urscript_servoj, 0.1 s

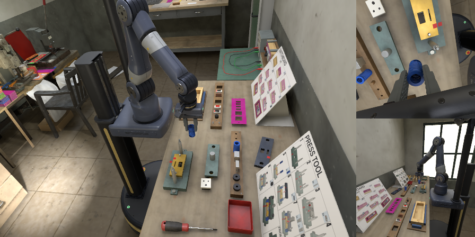R joints 32 17 114 0 49 -122, 323 -164 1021, 0 0 -100, -100 1 0, 28. Torso joints 576. Base. Camera 481 -894 1680, -22 75 -62, 98 18 -12
servoj([0.5583, 0.2923, 1.9977, 0.0019, 0.8480, -2.1250])
rq_move(189)
set_torso([0.576])
set_base([0.000, 0.000, 0.0000])

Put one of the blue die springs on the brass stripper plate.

servoj([0.6819, 0.2200, 2.0696, -0.0022, 0.8507, -2.2460])
rq_move(255)
